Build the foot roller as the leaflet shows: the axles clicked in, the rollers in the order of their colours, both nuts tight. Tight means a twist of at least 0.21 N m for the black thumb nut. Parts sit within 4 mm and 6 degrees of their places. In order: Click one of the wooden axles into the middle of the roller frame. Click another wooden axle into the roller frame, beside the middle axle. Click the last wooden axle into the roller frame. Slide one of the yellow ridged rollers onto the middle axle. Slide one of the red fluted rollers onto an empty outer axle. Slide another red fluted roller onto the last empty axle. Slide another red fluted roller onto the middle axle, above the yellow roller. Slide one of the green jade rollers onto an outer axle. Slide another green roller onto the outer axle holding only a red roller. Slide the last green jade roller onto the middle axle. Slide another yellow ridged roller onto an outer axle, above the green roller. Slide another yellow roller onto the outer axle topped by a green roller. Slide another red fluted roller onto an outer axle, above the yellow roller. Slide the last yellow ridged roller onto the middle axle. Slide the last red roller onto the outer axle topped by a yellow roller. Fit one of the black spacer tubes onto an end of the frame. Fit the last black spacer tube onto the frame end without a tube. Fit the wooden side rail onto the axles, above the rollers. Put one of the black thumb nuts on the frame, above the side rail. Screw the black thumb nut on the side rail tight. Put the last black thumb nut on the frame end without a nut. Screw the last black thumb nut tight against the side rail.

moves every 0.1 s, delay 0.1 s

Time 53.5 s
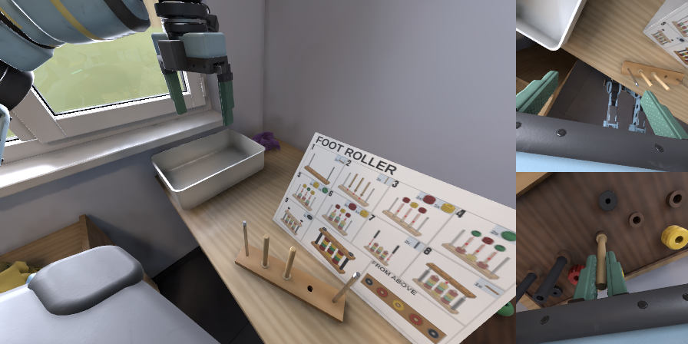C538 R677591262500600500455500589011e634536197 L476529331500600500588500453110e408505310 E528539

hold
hold
R500492500
R500481500
R500465500
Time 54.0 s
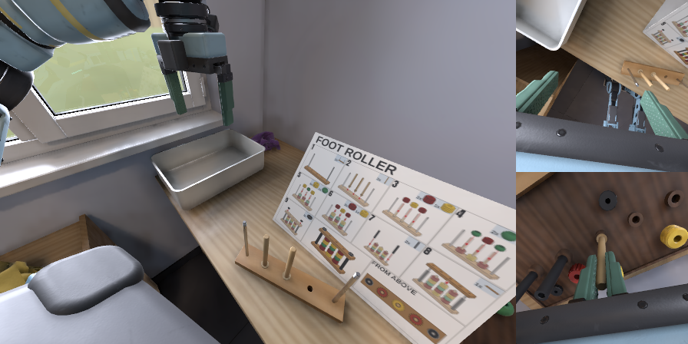C538 R677589261500600500455500589011e634536197 L476529331500600500588500453110e408505310 E528539

R499453500
R494449499500499500500e497478502
R486452498500498500500e497478495
R471458496500496500500
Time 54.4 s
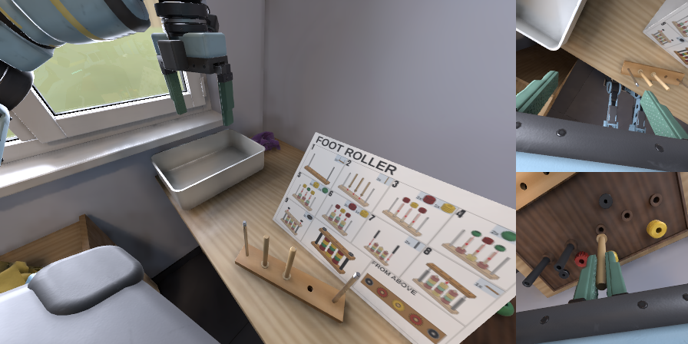C538 R675569261500600500454500589011e633529198 L476529331500600500588500453110e408505310 E528539

R457464494499494500500
R446472494499492501500
R439480495500491501500
R436486496500491501500
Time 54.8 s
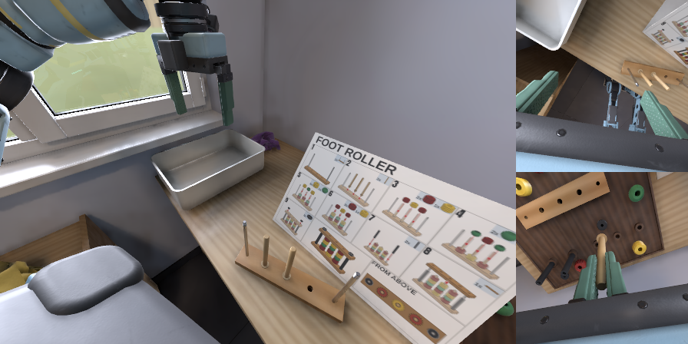C538 R656555259501600500446500584011e633523190 L476529331500600500588500453110e408505310 E528539

R435489498499490501500e499495491
R435493500499490501500e498491499
R434495502500491501500
R434496504500491501500
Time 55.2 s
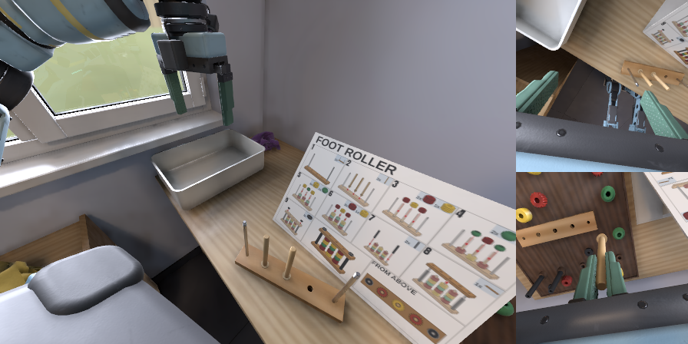C538 R628550259501600500434501576011e633521186 L476529331500600500588500453110e408505310 E528539

R434497507499490501500
R435497509499490502500e494488525
R434497511500490502500e491484528
R436497512500490501500e487482534
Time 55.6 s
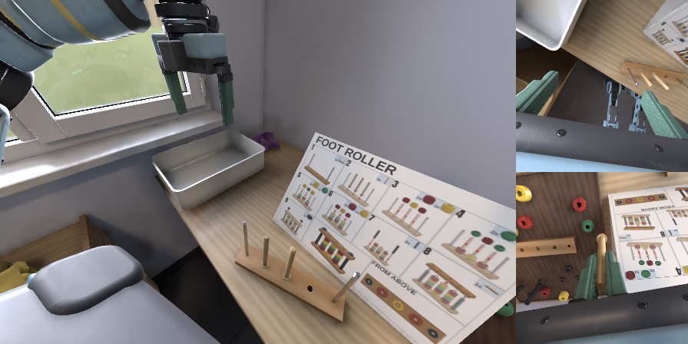C538 R600548262501600500424501565011e631517193 L476529331500600500588500453110e408505310 E528539

R436497514500490501500e484484540
R436497517500490501500e479483544
R437497519500490501500e475483545
R438496520500490501500e470484546
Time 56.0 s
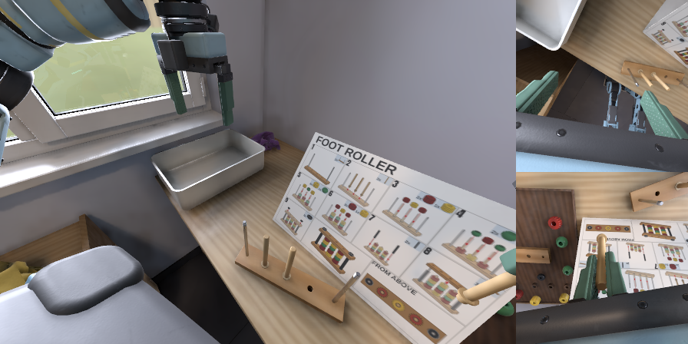C538 R573546269501600500415501553011e624509209 L476529331500600500588500453110e408505310 E528539

R438497522500491501500e465485546
R441501524500491501500e463490544
R444507524500491500500e462495542
R455518520501493500500e470503534
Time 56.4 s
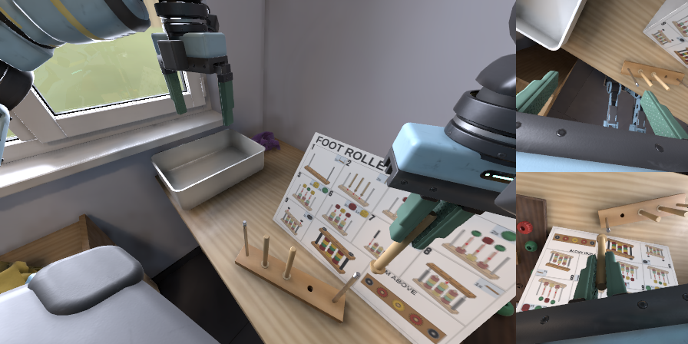C538 R546546278500600500409500541011e609503229 L476529331500600500588500453110e408505310 E528539

R468529515501495501500e480510526
R483542508500497501500e493517517
R493551503e501524513
R498555501e505526510
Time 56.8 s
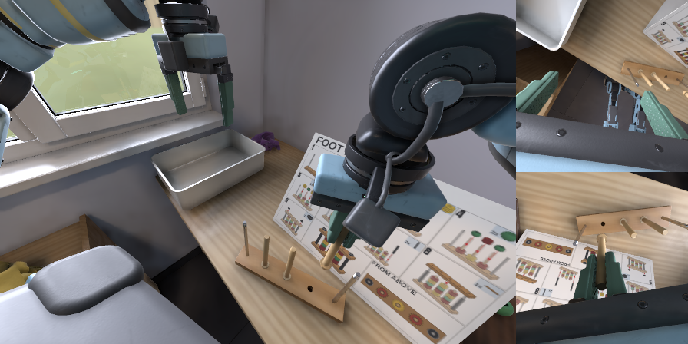C538 R534561284500600500406500535011e599506241 L476529331500600500588500453110e408505310 E528539

R500552500e505525508
R500539500e503519506
R500524500e502511503
R500512500
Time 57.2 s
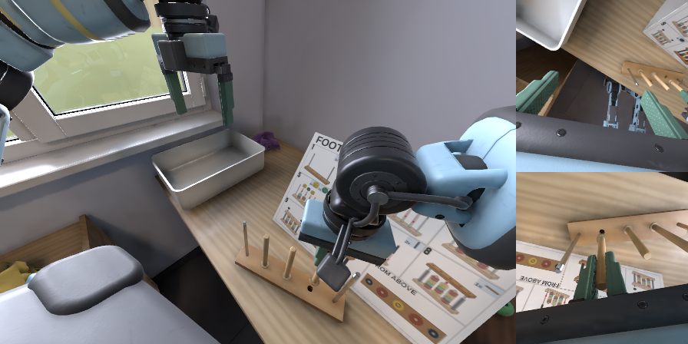C538 R534580284500600500406500535011e601516245 L476529331500600500588500453110e408505310 E528539

R500505500
hold
R500501500
hold
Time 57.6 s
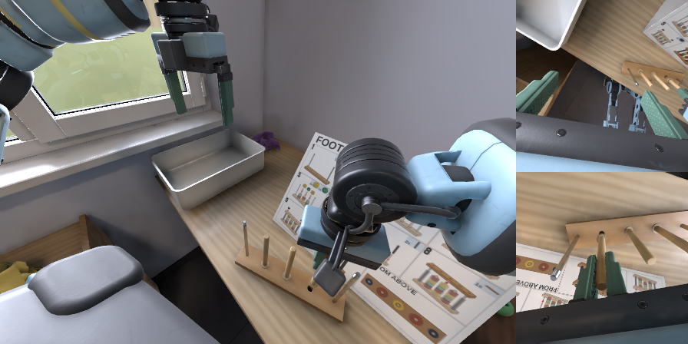C538 R534582284500600500406500535011e601518246 L476529331500600500588500453110e408505310 E528539

hold
R501506500
R501512500
R500515500500500501500
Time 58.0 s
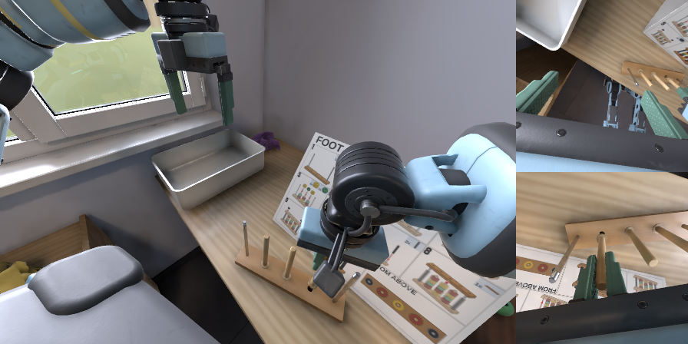C538 R534584284500600500406500535011e601518246 L476529331500600500588500453110e408505310 E528539

R500514500
R500512500
R500511500
R499513500
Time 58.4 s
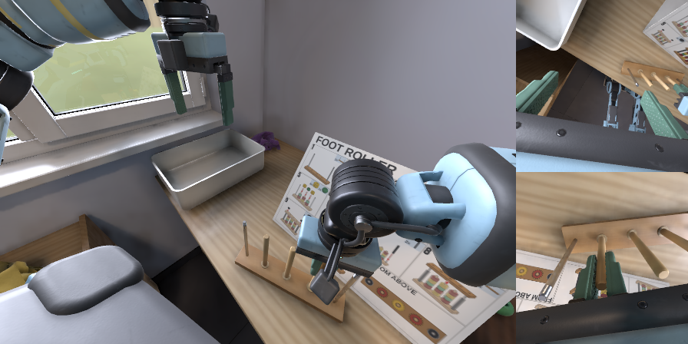C538 R534590284500600501406500535011e601522247 L476529331500600500588500453110e408505310 E528539

R500514500
R500512500
R500511500
R500507500
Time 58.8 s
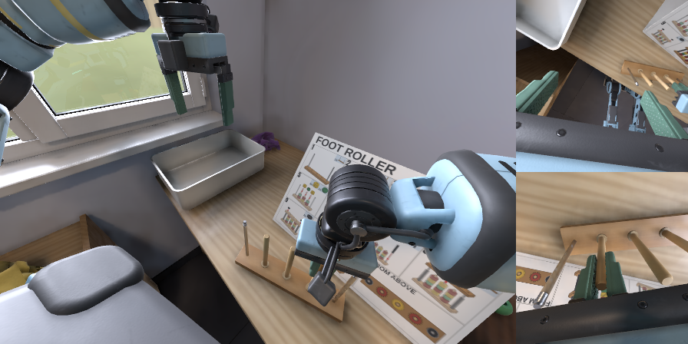C538 R534592284500600501406500535011e601523248 L476529331500600500588500453110e408505310 E528539

R500502500
R500501500
hold
hold
hold
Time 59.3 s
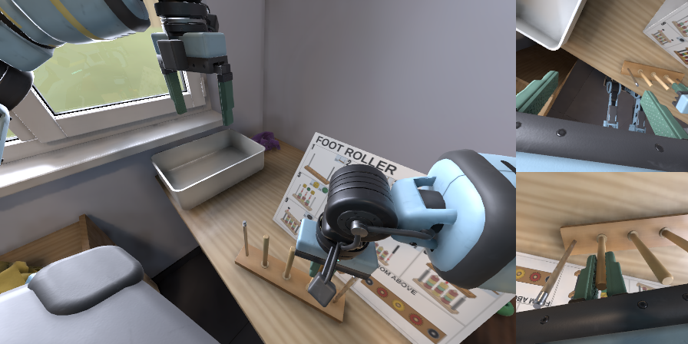C538 R534592284500600501406500535011e601523247 L476529331500600500588500453110e408505310 E528539

R500501500500500500511
hold
hold
hold
R500498500
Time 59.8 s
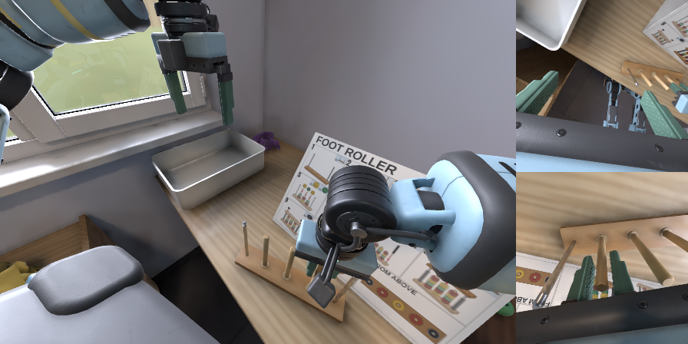C538 R534592284500600501406500535022e601523247 L476529331500600500588500453110e408505310 E528539

R500492500
R501483500e499488497
R501471500e498481495
R501461500
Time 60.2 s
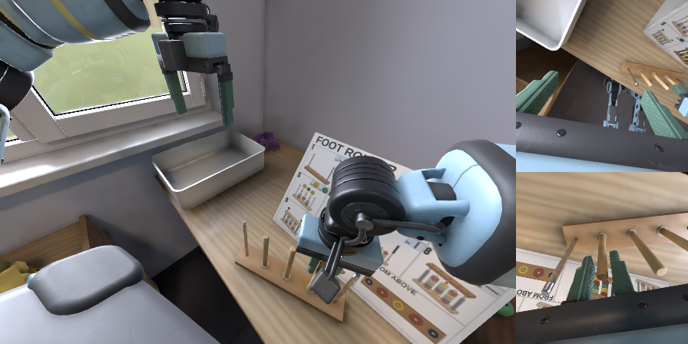C538 R534587284500600501406500535022e601521247 L476529331500600500588500453110e408505310 E528539

R505461496499504500500
R513469490499509501500
R527477481498519501500
R540483472497528501500e533490461
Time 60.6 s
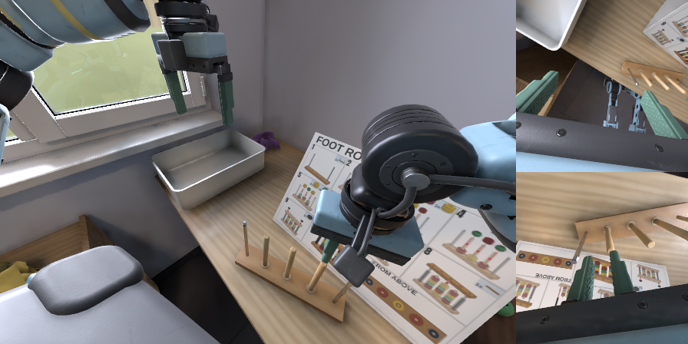C538 R538571281499600500410499544022e603513242 L476529331501600500588500453110e408505309 E528539

R548490468496533503500e538495451
R551495468496536503534e540503445
R553499470497538504500e536508441
R553502473497538504500e531511439
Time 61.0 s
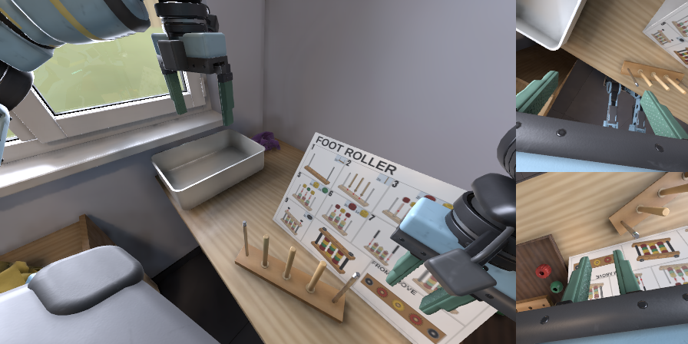C538 R559567268494600497443499582038e619512222 L476529331500600500588500453110e408505310 E528539

R553504477497538504500e526515440
R553505481498537504500e520518442
R554506484499537504500e515520443
R555507486500537504500e509520447
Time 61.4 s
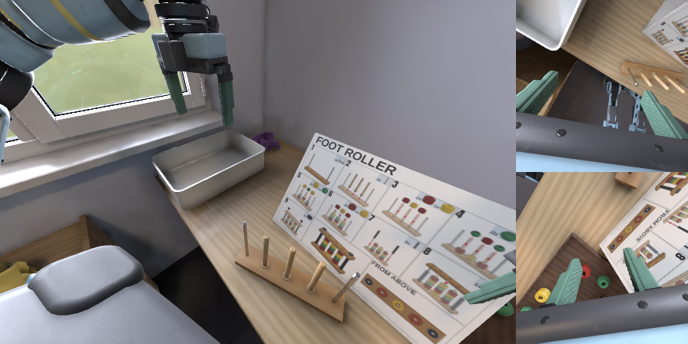C538 R583569258485599500496500600056e631518195 L476529331501600500588500453110e408505310 E528539

R555507489501537504500
R555508493501537504500
R555510497501537504500
R557511499502537503500
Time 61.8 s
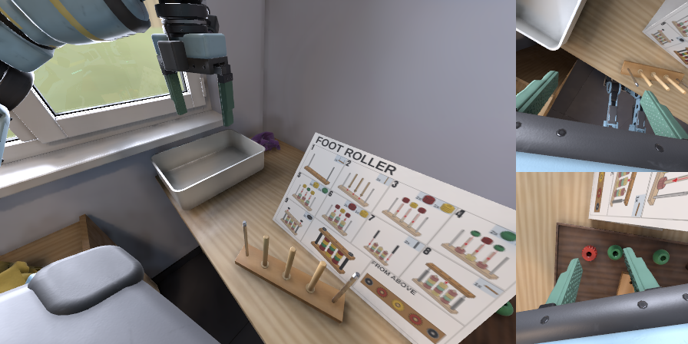C538 R607573254481598511551500586056e634527174 L476529331500600500588500453110e408505310 E528539

R558511502503537502500
R558511505504537502500
R559512507504538502500
R560513510504537501500
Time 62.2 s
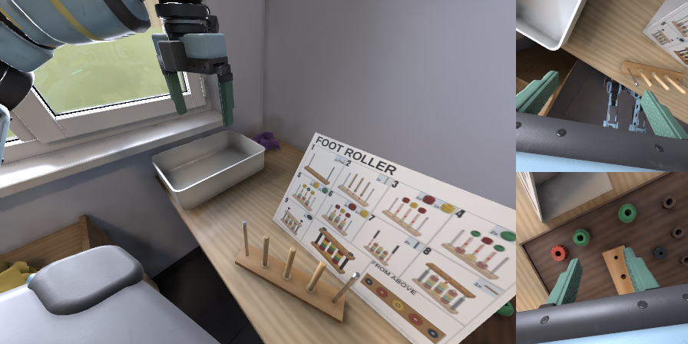C538 R632578254487596524589500546056e633533165 L476529331500600500588500453110e408505310 E528539

R561514513504537501500e500499504
R561515516505537500500
R562515518505537499500
R561518520504537498500
